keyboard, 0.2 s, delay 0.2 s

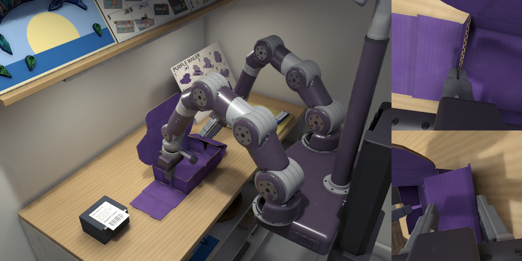R 21 882 1260, -65 69 -31, 42 67 61, 60. L -125 904 1023, -13 99 9, 57 0 82, 2. Base. Camera 962, -2 56 83, 100 3 0

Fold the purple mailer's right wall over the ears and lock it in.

R> a12 r2 s16 i5 q1 l5 x1 L> x2
